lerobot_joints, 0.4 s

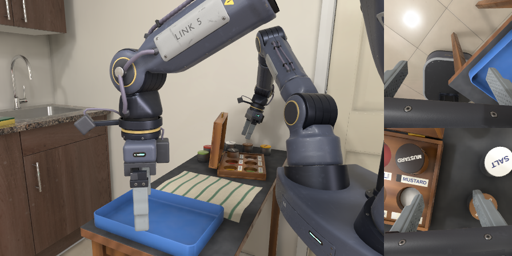R joints 84 31 -21 79 39 60 -116, 72 -703 108, 32 -2 -95, -8 -100 0, 68. L joints -21 43 -1 84 -21 62 31, 510 64 182, 0 0 -100, 0 -100 0, 110. Torso joints 522. Base. Camera 481 501 411, -12 -97 -21, -99 12 1
{"right_j1.pos": 83.5, "right_j2.pos": 30.5, "right_j3.pos": -21.5, "right_j4.pos": 79.4, "right_j5.pos": 39.1, "right_j6.pos": 59.8, "right_j7.pos": -116.2, "right_grip.pos": 62, "left_j1.pos": -21.1, "left_j2.pos": 42.9, "left_j3.pos": -1.1, "left_j4.pos": 84.2, "left_j5.pos": -20.5, "left_j6.pos": 61.7, "left_j7.pos": 31.5, "left_grip.pos": 100, "t1.pos": 521.8, "forward.pos": 0.0, "left.pos": 0.0, "turn_left.pos": 0.0}

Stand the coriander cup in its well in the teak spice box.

{"right_j1.pos": 87.0, "right_j2.pos": 37.8, "right_j3.pos": -24.3, "right_j4.pos": 67.7, "right_j5.pos": 41.3, "right_j6.pos": 61.5, "right_j7.pos": -103.9, "right_grip.pos": 62, "left_j1.pos": -21.0, "left_j2.pos": 42.9, "left_j3.pos": -1.1, "left_j4.pos": 84.2, "left_j5.pos": -20.5, "left_j6.pos": 61.7, "left_j7.pos": 31.4, "left_grip.pos": 100, "t1.pos": 521.8, "forward.pos": 0.0, "left.pos": 0.0, "turn_left.pos": 0.0}
